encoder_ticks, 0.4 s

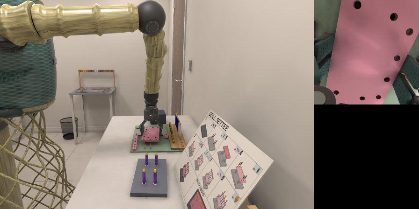R joints 98 7 42 96 -85 -42 11, 666 55 33, 0 0 -100, -95 30 0, 94. Torso joints 821. Base. Camera 412 -1042 493, 25 94 -25, 97 -25 0
3167,2132,2522,3143,1083,1566,2170,94,821,0,0,2048

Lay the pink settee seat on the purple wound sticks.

3199,2160,2513,3186,1080,1569,2322,84,821,0,0,2048
